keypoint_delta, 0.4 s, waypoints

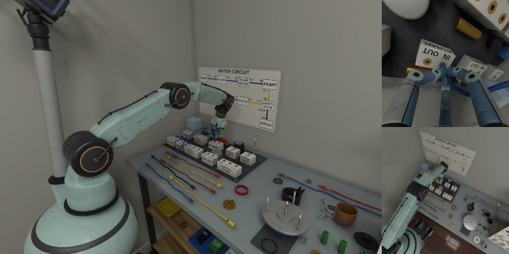R 116 508 1088, -20 95 23, -58 -30 76, 3, tips 0 -7 143, 7 7 147, -9 6 146. Base. Camera 590, -2 38 93, 100 5 0

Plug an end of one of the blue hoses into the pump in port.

R499499502508506485489497510t500487504i510502500m492503501 B500500500
